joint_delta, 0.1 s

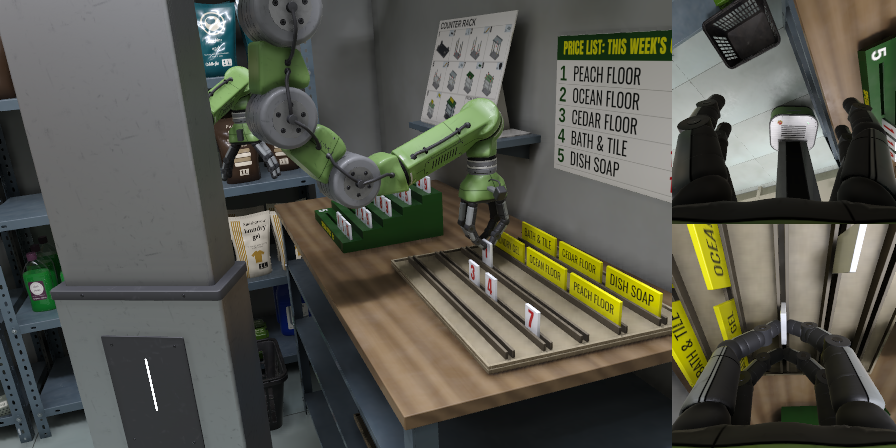R joints 55 -6 36 79 127 138 -42, 312 -524 74, 0 -1 -100, -41 91 -1, 1, tips 19 -8 147, 18 8 147, -18 4 146, -18 -7 146. L joints -10 37 22 49 51 -136 151, 639 101 167, 0 0 -100, 0 -100 0, 126, tips 18 74 147, 18 -74 147, -18 -74 147, -18 74 147. Torso joints 794. Base. Camera -842 -469 503, 93 21 -31, 19 -98 -9

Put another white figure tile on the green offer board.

R500492536494466545466499t500510495i500485493m500487493r500513494 B500500500
